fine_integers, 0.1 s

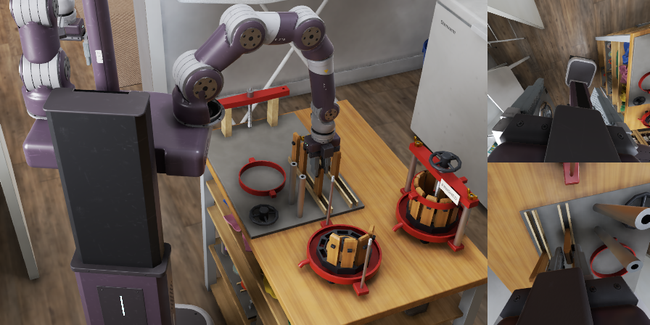R 219 -517 125, 1 -1 -100, -43 90 -1, 23. L 346 225 386, 0 0 -100, 0 -100 0, 94. Base. Camera -1302 -405 1408, 77 6 -64, 8 -100 1
21921,-51680,12459,-6892,30618,-172,2277,34634,22520,38562,-31412,0,27,9400,0,0,0

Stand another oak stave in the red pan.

21959,-51681,12443,-6890,30616,-173,0,34621,22499,38570,-31421,1,16,9400,-2,1,1
